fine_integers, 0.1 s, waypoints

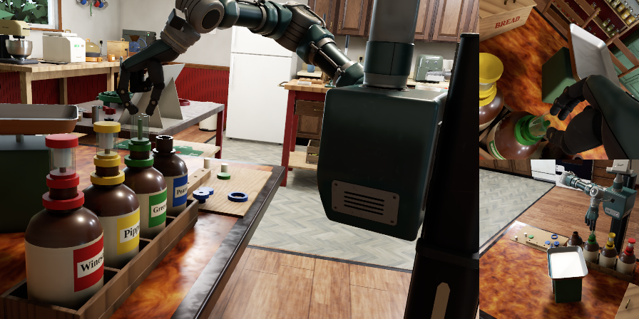R 486 107 1064, 0 0 -100, 91 42 0, 16, tips 15 31 124, 23 62 125, 7 63 125, -10 40 66, -21 39 60. Base. Camera -111 764 1202, 47 -84 -25, -86 -50 7
48638,10714,106431,-16864,-26463,33,1614,1513,3123,12432,2333,6203,12493,662,6272,12487,-981,4017,6599,-2144,3898,5982,0,0,0

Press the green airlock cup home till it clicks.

48622,10700,104913,-16909,-26520,158,1627,1528,3088,12459,2348,6289,12589,686,6288,12473,-992,4006,6514,-2084,3926,5930,-9,65,4
